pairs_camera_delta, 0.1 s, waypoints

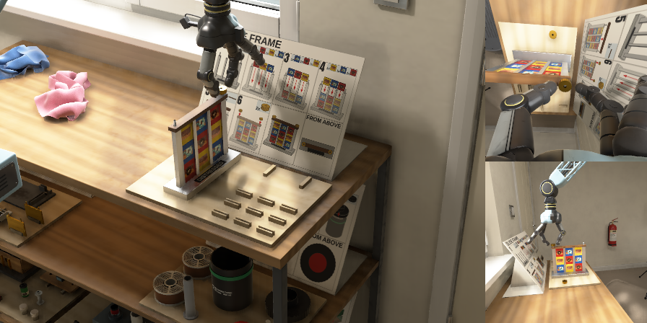R -49 -186 1911, 4 84 54, 55 -47 69, 34, tips 0 -30 176, 30 125 157, 0 27 178, -30 124 157. Camera 1075, -3 -85 -53

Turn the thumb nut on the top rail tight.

rotation rx=-0.7 ry=-19.3 rz=-12.3 grip=-1 thumb thumb_x=+0 thumb_y=+0 thumb_z=+0 index index_x=+0 index_y=+1 index_z=-1 middle middle_x=+0 middle_y=+0 middle_z=+0 ring ring_x=+0 ring_y=+0 ring_z=+0
